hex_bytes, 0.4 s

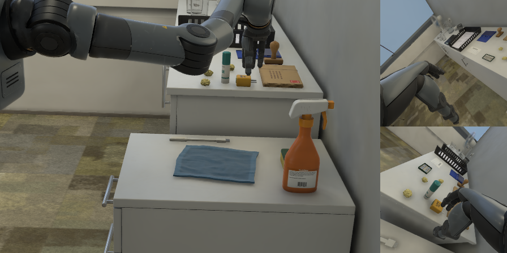R 179 452 1725, 0 100 0, 9 0 100, 56, tips 17 11 124, 27 83 125, 6 83 125, -16 83 121. L -307 154 1785, 0 100 0, -17 0 -99, 96, tips 17 13 122, 29 -106 123, 6 -107 125, -18 -107 121. Camera 654, 1 35 94, 100 -3 0

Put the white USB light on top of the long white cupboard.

9A24849818027EA8E46B08008008008008008008008008008008008008027FF800800800800000800800800800800800800800800800800800
